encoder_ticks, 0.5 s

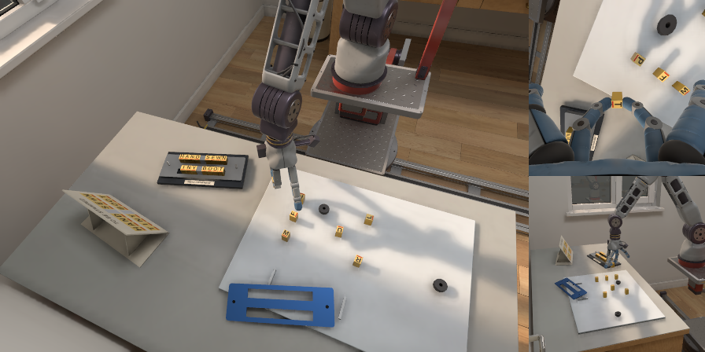R joints 10 27 118 0 35 -43, 756 -84 86, -1 0 -100, 84 54 -1, 126, tips 18 -102 129, 18 104 128, -18 15 149, -18 -15 150. Torso joints 386. Camera 1184 109 758, -50 -29 -82, -39 92 -8
2163,2359,3392,2044,2450,1564,126,18,-102,129,18,104,128,-18,15,149,-18,-15,150,386

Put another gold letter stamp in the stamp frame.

2255,2402,3308,2048,2487,2041,126,18,-102,129,18,104,129,-18,3,145,-18,-4,146,386
